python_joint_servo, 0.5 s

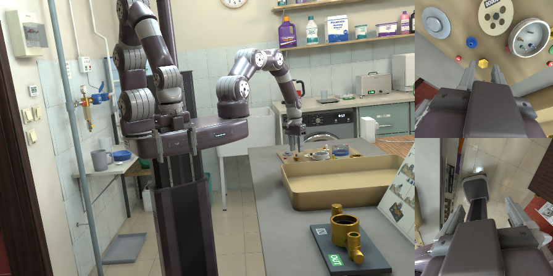R joints -6 0 19 130 0 31 6, 309 -159 1133, 0 0 -100, 0 -100 0, 94. L joints 113 51 29 68 1 31 -12, -115 611 926, 1 0 -100, 98 19 1, 39. Torso joints 849. Base. Camera 1350 -543 1394, -89 42 -20, 44 89 -11
right.servo_j([-0.112, -0.005, 0.331, 2.276, -0.001, 0.540, 0.112])
right.gripper.move(0.094)
left.servo_j([1.966, 0.894, 0.511, 1.193, 0.009, 0.546, -0.210])
left.gripper.move(0.039)
torso.move(0.849)
base.move(0.000, 0.000, 0.000)

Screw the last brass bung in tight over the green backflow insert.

left.servo_j([1.962, 0.892, 0.516, 1.198, 0.009, 0.537, -0.205])
